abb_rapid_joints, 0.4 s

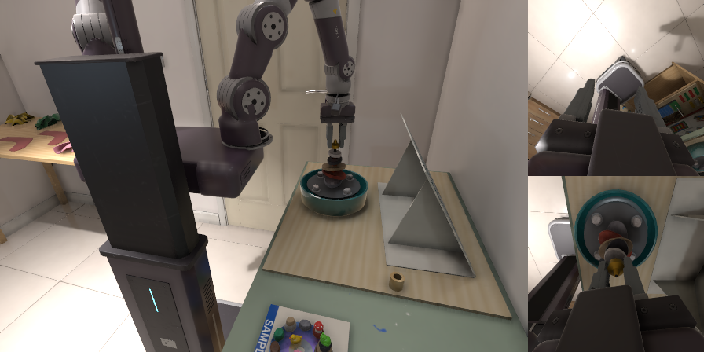R joints 45 23 5 131 0 22 -56, 271 -397 1015, 0 0 -100, 20 -98 0, 26. L joints 36 14 22 123 0 21 0, 295 356 1006, 0 0 -100, 58 -82 0, 66. Torso joints 783. Base. Camera -603 -441 1367, 84 27 -47, 27 -96 -6
T_ROB_R: MoveAbsJ [44.6,22.8,4.8,131.0,0.0,21.5,-56.1], vmax, fine, tool0;
T_ROB_R: g_MoveTo 25.9;
T_ROB_L: MoveAbsJ [35.6,13.6,22.2,123.0,0.2,21.3,-0.4], vmax, fine, tool0;
T_ROB_L: g_MoveTo 65.7;
Set_torso [783.5];
Set_base [0.0,0.0,0.0];

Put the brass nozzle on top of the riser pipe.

T_ROB_R: MoveAbsJ [44.7,23.8,5.6,130.8,-0.4,19.9,-55.9], vmax, fine, tool0;
T_ROB_R: g_MoveTo 16.1;
T_ROB_L: MoveAbsJ [35.6,13.6,22.2,123.1,0.2,21.2,-0.4], vmax, fine, tool0;
